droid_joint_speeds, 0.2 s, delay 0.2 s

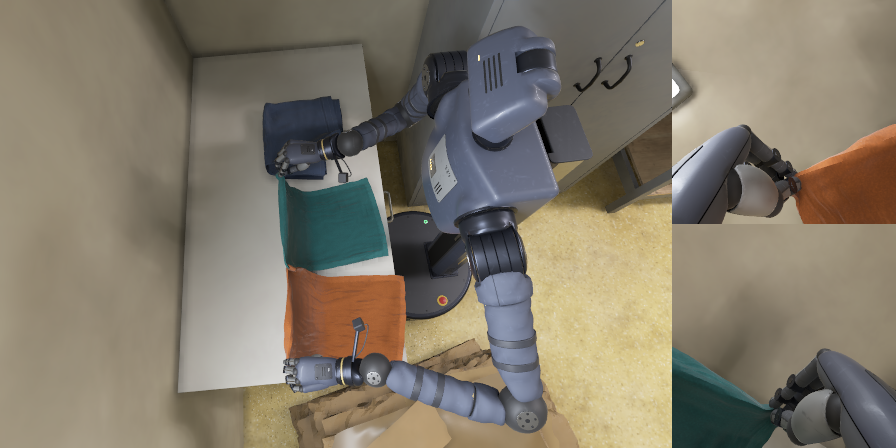R joints 2 23 -26 132 -22 -60 42, 513 -152 1027, 62 3 -78, 78 -3 62, 0, tips 14 39 124, 22 50 126, 3 48 125, -13 47 122, -28 49 109. L joints -20 66 4 118 3 -22 64, 532 385 1026, 61 -7 -79, -79 3 -62, 0, tips 23 -44 123, 23 -56 127, 6 -42 121, -12 -47 122, -28 -49 109. Torso joints 778. Base. Camera 397 381 2025, -2 -33 -94, -99 12 -2

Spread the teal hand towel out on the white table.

[-0.11, 0.01, 0.00, 0.11, -0.06, -0.01, 0.00, 1.00, 0.000, 0.000, 0.000, 0.000, 0.000, 0.000, 0.000, 0.000, 0.000, 0.000, 0.000, 0.000, 0.000, 0.000, 0.000, -0.26, -0.07, 0.22, 0.11, -0.02, -0.01, -0.02, 1.00, 0.000, 0.000, 0.000, 0.000, 0.000, 0.000, 0.000, 0.000, 0.000, 0.000, 0.000, 0.000, 0.000, 0.000, 0.000, 0.000, 0.042, 0.000, -0.01]
